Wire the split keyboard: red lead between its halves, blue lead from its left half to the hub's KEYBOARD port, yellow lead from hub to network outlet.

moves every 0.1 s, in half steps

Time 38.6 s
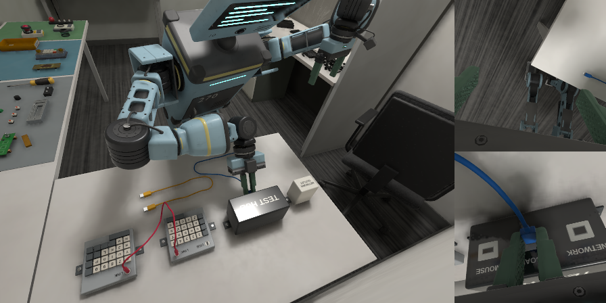C546 R526645340519582446594500533014e446590339 L586581417500600501418500443110e619557481

R506498483496500498500
R509498479
R509498479494502497500
hold
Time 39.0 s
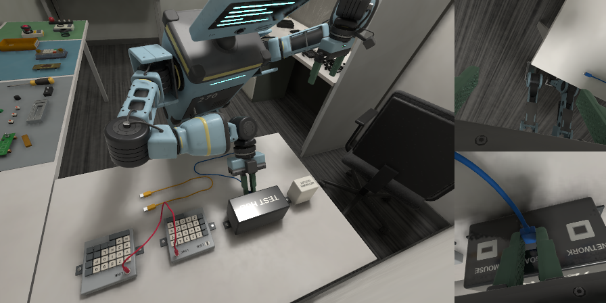C546 R527645340519582446594500534014e446590340 L586581418500600500418500443110e619557481

hold
R506498485496502498500
R503498490498502498500
R502498496
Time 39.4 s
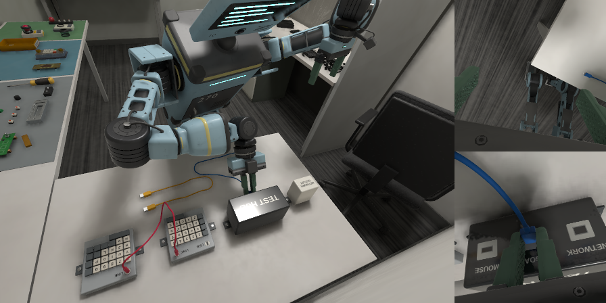C546 R527645340519582446594500533014e446590339 L586581418500600501418500443110e619557481

R500500500498502498500
hold
R500500500500500500500
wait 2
R500500500500500500520
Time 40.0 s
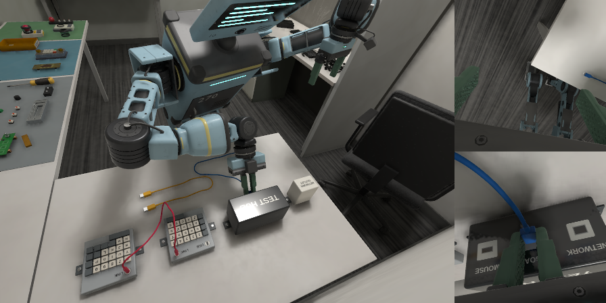C546 R527645340519582446594500533014e446590339 L587581417499600501418500443110e619557481

hold
hold
hold
R500496502
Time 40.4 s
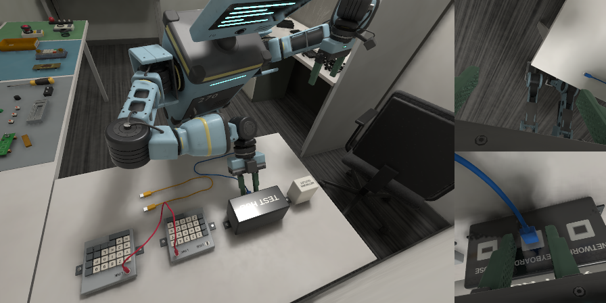C546 R527645340519582446594500533034e446590339 L587581417499600501418500443110e619557481

R499492506
R496484512500498500500
R493476519502496500500
R494468529504488501500
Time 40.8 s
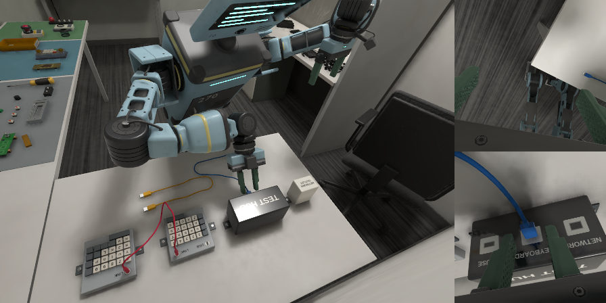C546 R526641343520582446594500534034e445588340 L587581417499600501418500443110e619557481

R495464540506476501500
R498464550508462501500e470476500
R500470559510450501500e466478502
R502478565510444499503
